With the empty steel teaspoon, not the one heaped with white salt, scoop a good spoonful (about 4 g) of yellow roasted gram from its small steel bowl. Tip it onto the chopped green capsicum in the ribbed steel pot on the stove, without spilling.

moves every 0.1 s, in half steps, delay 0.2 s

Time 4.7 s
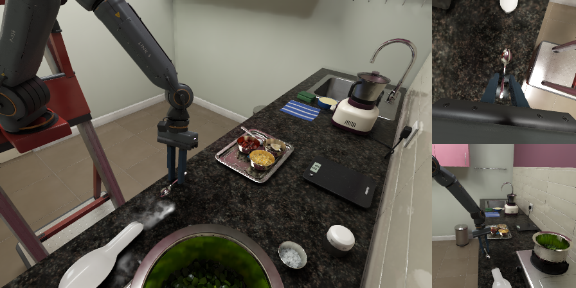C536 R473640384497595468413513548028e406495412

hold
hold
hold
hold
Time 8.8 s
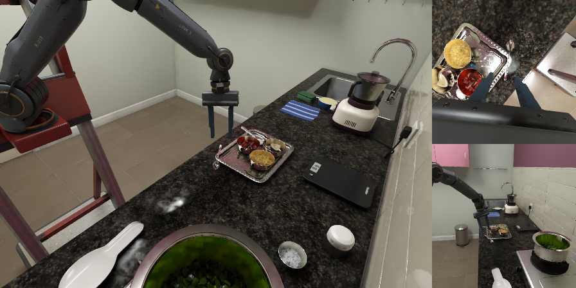C536 R512625430508597478402512516057e416503429

R500508500500500500497
R500520500
R498536500
R498544500500498500500
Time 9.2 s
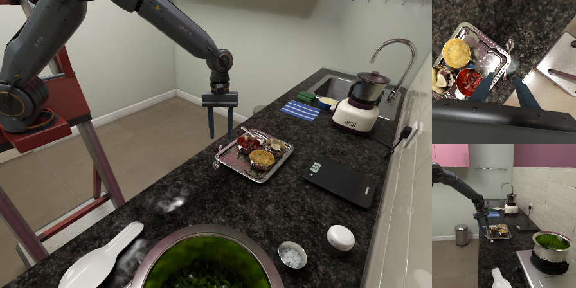C536 R512627430508597478402512516057e417504429

R498540500
R500532500500500500497
R500524500
R500516500500500498497
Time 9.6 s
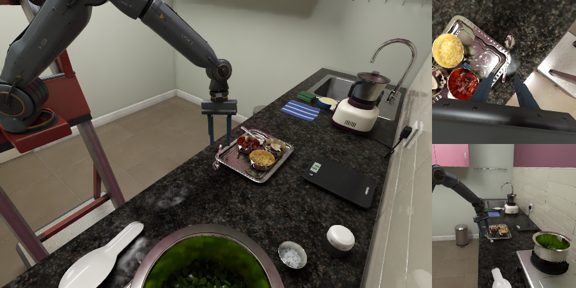C536 R511635430508597478402512515051e420506429

hold
R500502500500500500497
hold
R500500500500500500497
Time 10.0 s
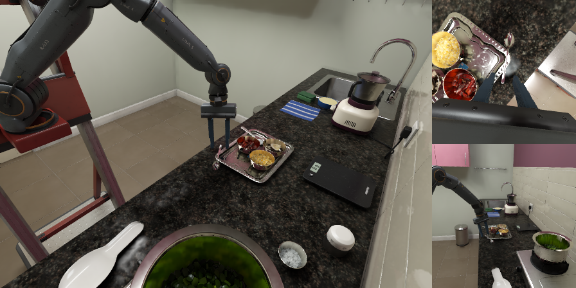C536 R511638430509597477402512516045e421508430

hold
R500500500500500500497
hold
R500500498500500500497
